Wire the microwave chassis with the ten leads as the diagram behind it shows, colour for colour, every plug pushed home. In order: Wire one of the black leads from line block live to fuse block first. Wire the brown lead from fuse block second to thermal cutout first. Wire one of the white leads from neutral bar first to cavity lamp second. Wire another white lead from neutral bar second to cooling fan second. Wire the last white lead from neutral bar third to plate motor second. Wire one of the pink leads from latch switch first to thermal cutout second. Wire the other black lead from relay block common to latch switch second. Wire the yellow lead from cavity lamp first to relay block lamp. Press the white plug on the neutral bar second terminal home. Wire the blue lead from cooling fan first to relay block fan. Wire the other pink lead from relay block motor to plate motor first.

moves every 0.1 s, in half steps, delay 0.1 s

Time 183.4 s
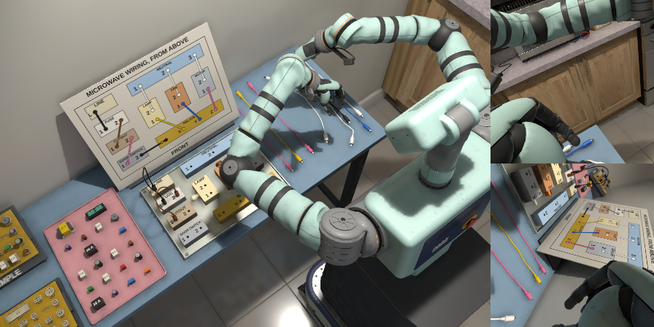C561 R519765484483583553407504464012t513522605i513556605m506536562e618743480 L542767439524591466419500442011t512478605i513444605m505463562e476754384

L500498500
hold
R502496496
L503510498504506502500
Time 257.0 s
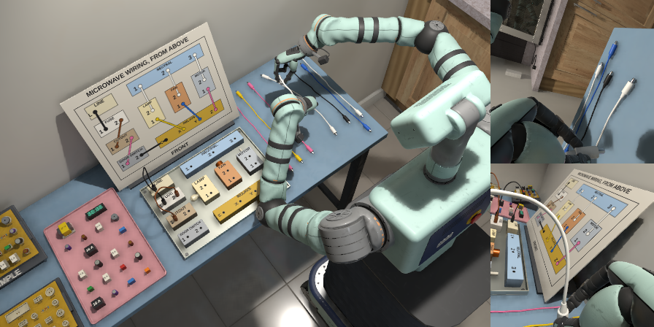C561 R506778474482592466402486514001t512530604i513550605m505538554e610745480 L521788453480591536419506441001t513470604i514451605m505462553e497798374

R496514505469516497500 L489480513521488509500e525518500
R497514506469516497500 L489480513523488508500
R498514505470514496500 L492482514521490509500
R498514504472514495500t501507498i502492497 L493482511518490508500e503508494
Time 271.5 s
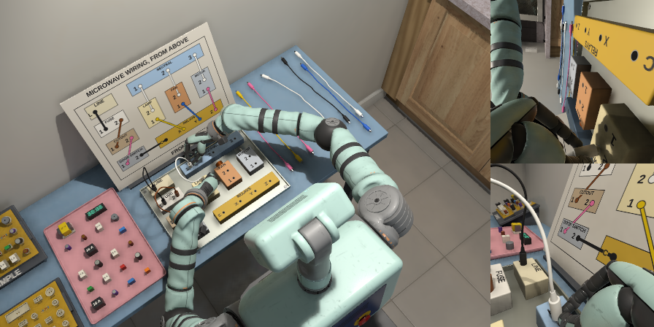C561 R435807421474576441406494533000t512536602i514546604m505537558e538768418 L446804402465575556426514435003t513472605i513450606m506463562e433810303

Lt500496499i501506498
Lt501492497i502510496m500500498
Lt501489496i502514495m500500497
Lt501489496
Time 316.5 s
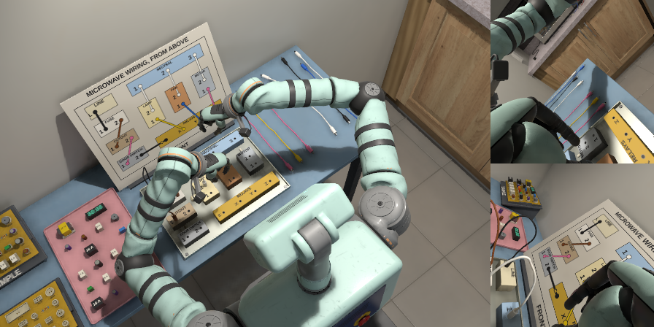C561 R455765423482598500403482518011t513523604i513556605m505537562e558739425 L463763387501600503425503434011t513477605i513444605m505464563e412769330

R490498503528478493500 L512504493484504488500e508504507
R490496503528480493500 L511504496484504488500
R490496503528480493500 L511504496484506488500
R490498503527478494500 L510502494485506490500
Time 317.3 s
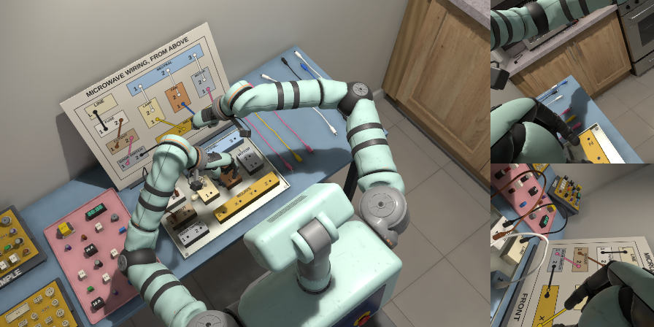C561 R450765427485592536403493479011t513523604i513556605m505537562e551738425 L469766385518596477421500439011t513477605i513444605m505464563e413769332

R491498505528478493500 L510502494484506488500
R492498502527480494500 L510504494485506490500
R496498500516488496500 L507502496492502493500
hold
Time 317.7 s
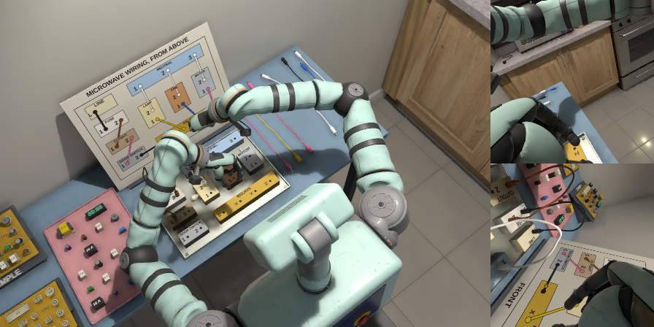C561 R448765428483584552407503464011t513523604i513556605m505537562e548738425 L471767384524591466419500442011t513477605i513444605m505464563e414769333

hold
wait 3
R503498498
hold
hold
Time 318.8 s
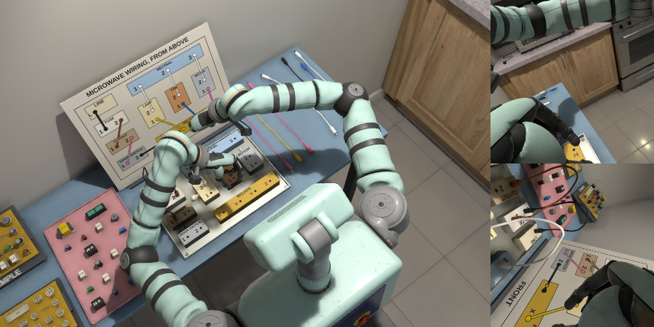C561 R448765429483584552407504463011t513523604i513556605m505537562e548738425 L471767384525591466419500442011t513477605i513444605m505464563e415769333

B502470500
B502460500
B502452499
B503445499
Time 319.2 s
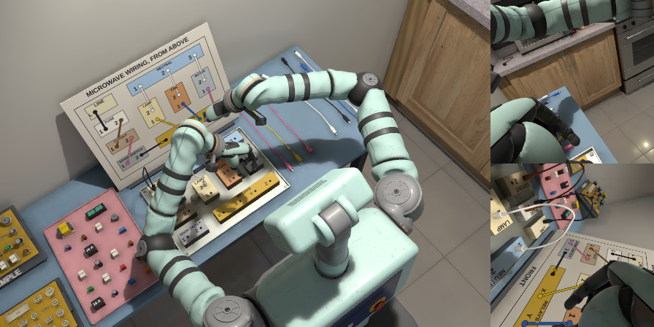C561 R460765438483584552407504463011t513523604i513556605m505537562e559738433 L483767393525591466419500441011t513477605i513444605m505464563e425769341

B504440500
B503436500
B503435499
R503496498 B504435499
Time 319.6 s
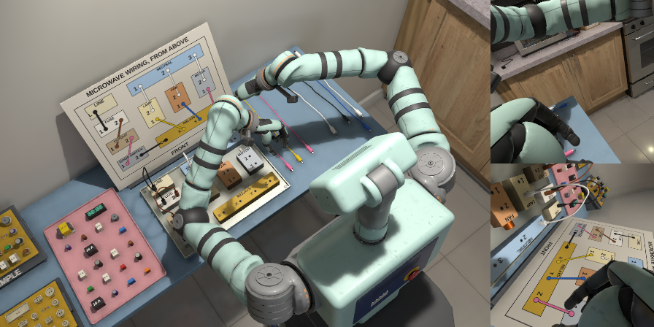C561 R482765455483584552407504464011t513523604i513556605m505537562e579738449 L505767410525591466419500442011t513477605i513444605m505464563e446769357

B503436500
B503439500
B503444499
B502451499
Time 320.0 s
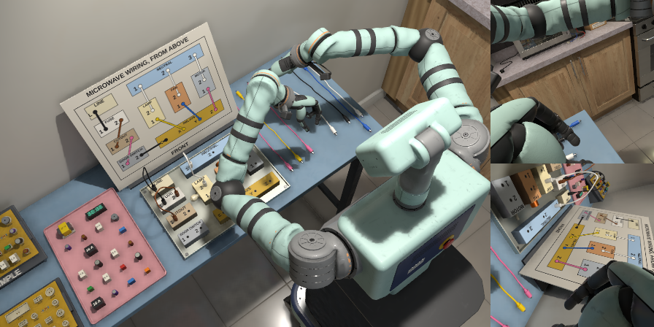C561 R505765473483584552407504464011t513523604i513556605m505537562e601738466 L528767428525591466419500442011t513477605i513444605m505464563e468769375

B502460500
B502469500
B501479500
B501490500
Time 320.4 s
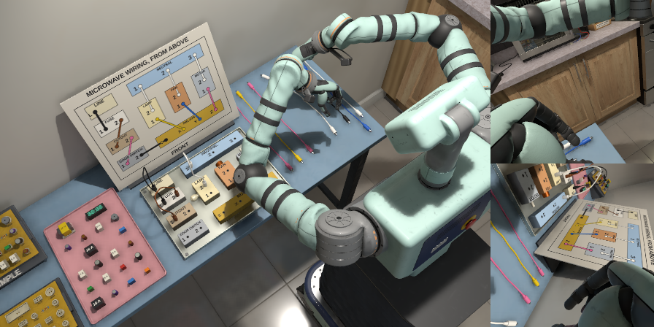C561 R518765483483584552407504464011t513523604i513556605m505537562e616738478 L541767438524591466419500442011t513477605i513444605m505464563e482769386

hold
hold
hold
hold
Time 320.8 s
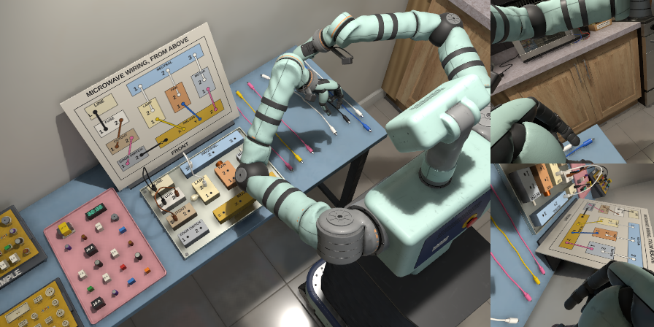C561 R518765484483584552407504464011t513523604i513556605m505537562e618738479 L541767439525591466419500442011t513477605i513444605m505464563e484769388

R504502502501498502500t500499500 L505502502t500501500
R490528515505488504500t500498500i500502500 L506526510500502500500t500502500i500498501
R476554527507476508500 L506552519500506500500
R471566535509470511500 L507562524500506500500
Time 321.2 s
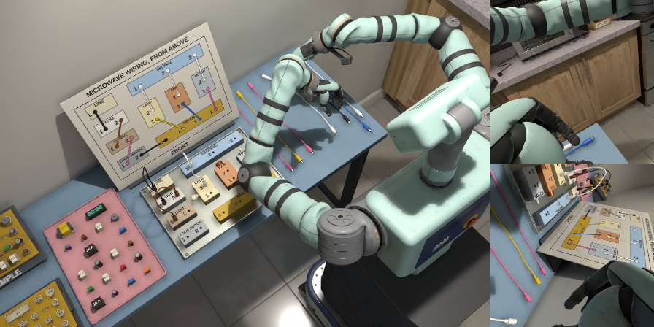C561 R516770486478582553409503458013t513521604i513557605m505537562e618741479 L542771441524591465418500443012t513478605i513443605m505463563e485771388

R472568536510470510500 L508562526501506502500
R474568535510470510500 L508562523501506502500e536536507
R473566534510470513500 L510562522500506500500
R473566534510470513500 L510562522502506499500
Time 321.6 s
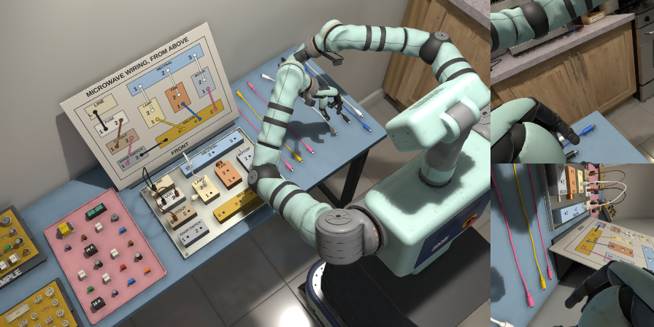C561 R509785495460577550422500438014t513521604i513558605m505537562e616754478 L543786446523590463415500447013t513479605i513442606m505463563e492778390

R471566535510470510500 L508562523503506501500
R471564535510472510500 L507560521501504502500e516506507
R474560531510474510500 L508556518501504502500e504494507
R475556525508478509500 L505550513503504501500e510500506
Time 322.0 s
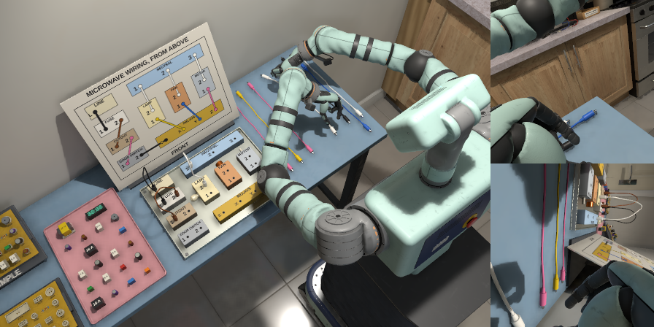C561 R502800503443570544437499422014t513521604i513558605m505537562e608767473 L545800452521590462413500451014t513479605i513442606m505464563e498783391

R478550522507482508500 L505546509
R482540517506488506500 L506542506501502502500
R487528510504492502500 L505536504
R495512498 L503520501
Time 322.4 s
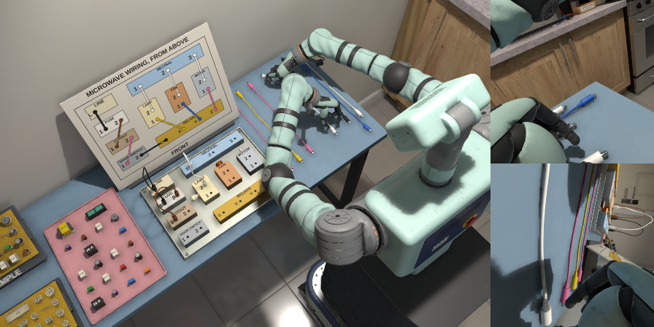C561 R497811509434565539448499415014t513521604i513558605m505537562e592769465 L546811454519590462412499453014t513479605i513442606m505464563e501784392

hold
R503494494502500499500
hold
hold
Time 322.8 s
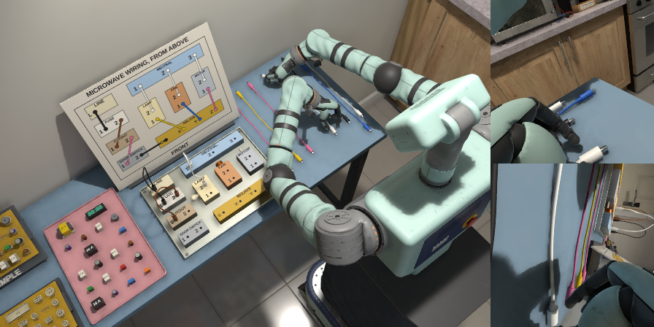C561 R497812509434564539449499414014t513521604i513558605m505537562e583764461 L547813455519591462412499453014t513479605i513442606m505464563e502785392

hold
hold
R502496496502514499500 L500500496
R499498494502526499500 L499502494
R500502488501526502500 L502502495
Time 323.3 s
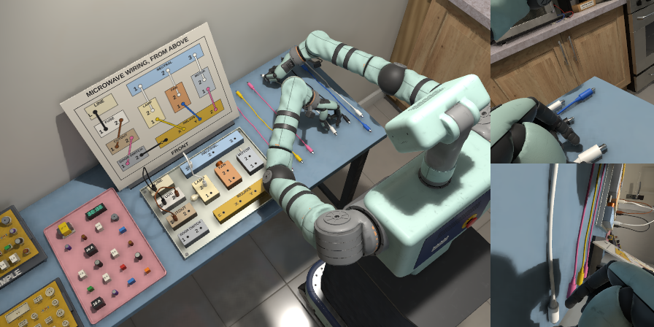C561 R496813509438565544442501418014t513521604i513558605m505537562e588767463 L546813454519591462412500453014t513479605i513442606m505464563e502785392

R500504491499522503500 L502504495502502499500
R498508492499516503500 L499508494
R499508494500510500500 L497510495
R502504495500506500500
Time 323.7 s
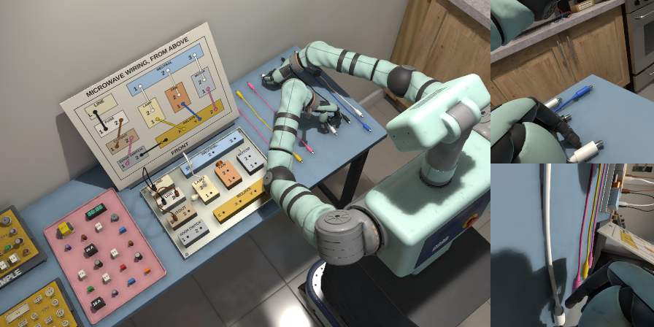C561 R496815508445564553431500428014t513521604i513558605m505537562e596774465 L546815454519591463411500454014t513479605i513442606m505464563e502786391

hold
R502496496 Li500500499
hold
Lt499501500
hold
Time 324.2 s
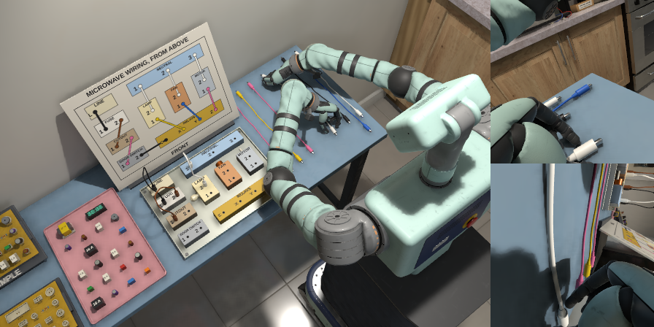C561 R496815508446564554429500429014t513521604i513558605m505537562e596774465 L546816454519591463411500454013t513479605i513442605m505463563e502787391

hold
R502494496
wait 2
R498498501i500499500
R495498503t500505499i500495499
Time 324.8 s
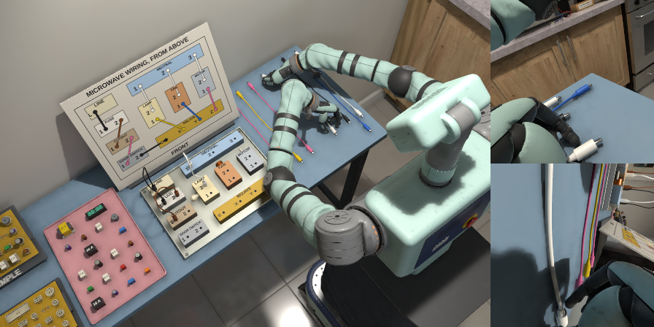C561 R496815508446564554429500429014t513521604i513558605m505537562e597774465 L546816454519591463411500454014t513479604i513442605m505463563e502787391

R497498499502500499500t500502500i500497500
Rt500504500i500495500 Lt498501500
R502496496i500496500
Rt500503500i501495500 Lt498502500
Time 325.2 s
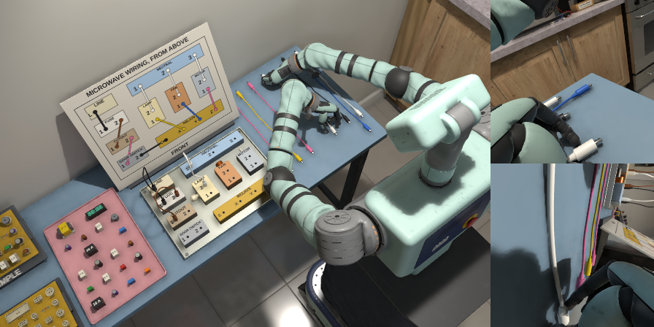C561 R495816509446564554429500429010t513523604i513555605m505537562e594774464 L546816454519591463411500454013t513479604i513442605m505463563e502787391

Rt500503500i501495500 L501500497
Rt500503500i501495500
Rt500504500i500495500
Rt500502500i500497499
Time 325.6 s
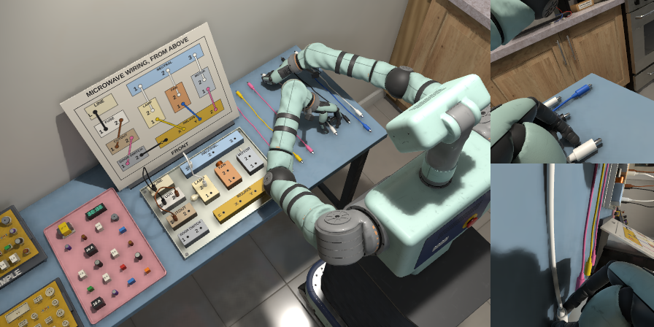C561 R495816509446564554429500429004t513526604i514549606m505537562e594774464 L546816454519591463411500454014t513480604i513442605m505463563e502787391

Rt501506498i501493497m500500499
Rt501507498i502492497m500500497 Lt498501500
Rt501505498i501495498
Rt501507498i501494498m500500497
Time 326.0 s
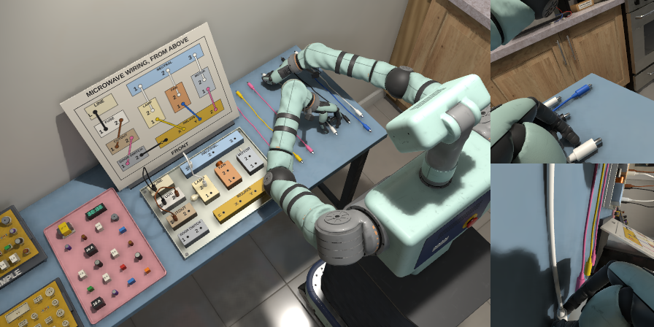C561 R495816509446564554429500429003t513527604i514548605m505537561e594774464 L546816454519591463411500454014t513480604i513442605m505463563e502787391

Rm500500497
hold
R502492496 L501500497500498500500t499499500i500501500
R503472494m500500498 L501498497500496500500t500498500m500500499
